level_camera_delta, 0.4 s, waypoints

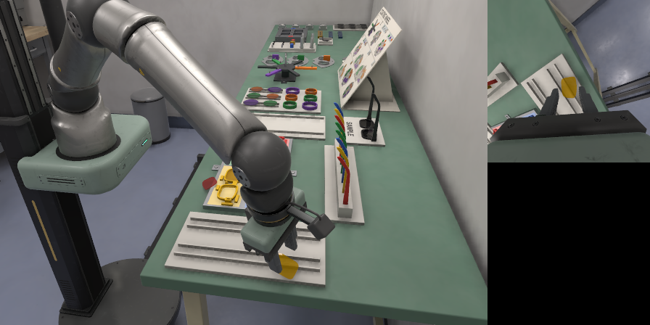R 54 466 471, 17 96 22, -59 28 -76, 39. Camera 522, -1 51 86, 100 3 0

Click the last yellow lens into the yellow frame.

R502527508507499506503
